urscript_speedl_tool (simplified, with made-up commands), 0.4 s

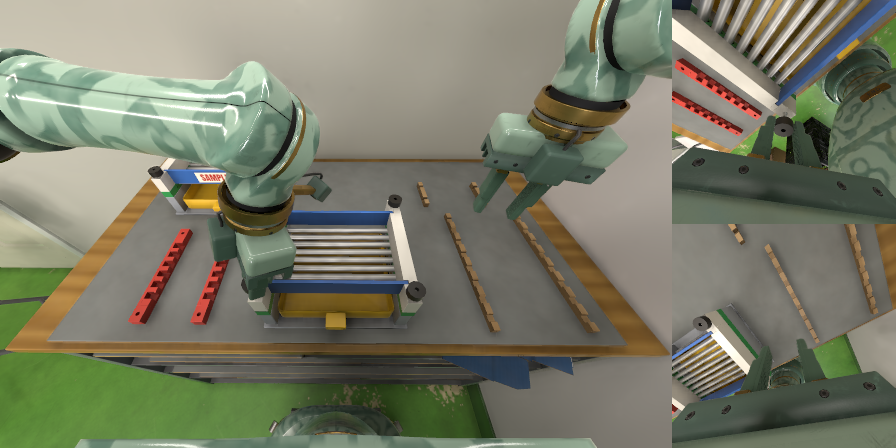R 239 238 233, 0 100 0, 95 0 -31, 36. L -115 289 139, -27 95 -15, 49 0 -87, 25. Base. Head 0 50. Camera 456, 0 77 64, 100 0 0

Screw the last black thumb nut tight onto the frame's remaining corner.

right: speedl(in_tool([0.000, 0.000, 0.000, 0.00, 0.00, 0.00]), a=5)
right: rq_move(172)
left: speedl(in_tool([0.008, 0.004, 0.027, 0.00, 0.00, 0.00]), a=5)
left: rq_move(211)
set_base([0.000, 0.000, 0.000])
set_head([0.00, 0.00])
